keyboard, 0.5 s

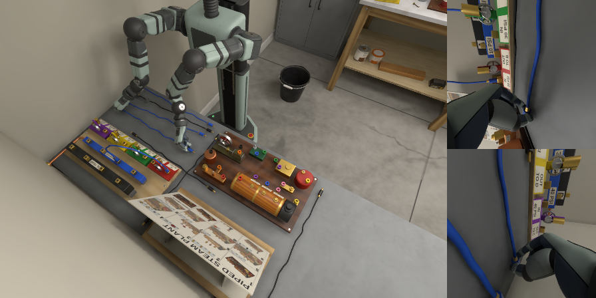R -617 981 867, -55 76 36, -55 -1 -83, 1, tips 12 29 104, 15 50 106, 6 37 60, -9 34 54. L -214 982 597, 54 77 -36, 55 0 83, 0, tips 12 -30 104, 13 -50 106, 6 -36 60, -9 -34 53. Base. Camera 994, -4 86 52, 100 5 0

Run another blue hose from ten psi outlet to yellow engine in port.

R> a1 r35 s4 k7 e5 l1 x1 thumb 1 -9 5 index -2 9 6 middle 0 0 -4 ring 0 0 -3 L> a5 r35 w1 i2 q2 j6 x1 thumb -1 13 7 index -3 -12 8 middle 0 0 -5 ring 0 0 -3
